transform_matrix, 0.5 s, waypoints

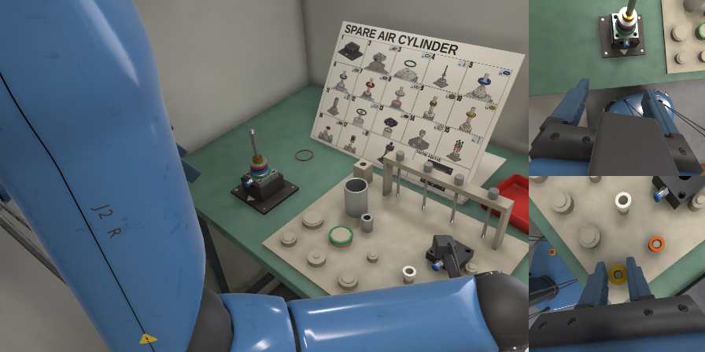R 360 -301 836, 30 40 -87, 80 -61 -1, 29. L 354 205 954, 46 -20 -86, -39 -92 0, 80. Base. Camera -8 -416 1431, 53 58 -61, 64 -75 -15
right matrix: 0.528 0.796 0.297 0.360 0.688 -0.605 0.400 -0.301 0.499 -0.007 -0.867 0.836; gripper: 0.029
left matrix: 0.797 -0.388 0.463 0.354 -0.334 -0.921 -0.198 0.205 0.503 0.003 -0.864 0.954; gripper: 0.080
base: 0.000 0.000 0.000

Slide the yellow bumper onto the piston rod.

right matrix: 0.528 0.793 0.304 0.366 0.688 -0.609 0.395 -0.282 0.498 0.001 -0.867 0.863; gripper: 0.021
left matrix: 0.797 -0.388 0.463 0.354 -0.334 -0.921 -0.198 0.205 0.503 0.003 -0.864 0.955
base: 0.000 0.001 0.000
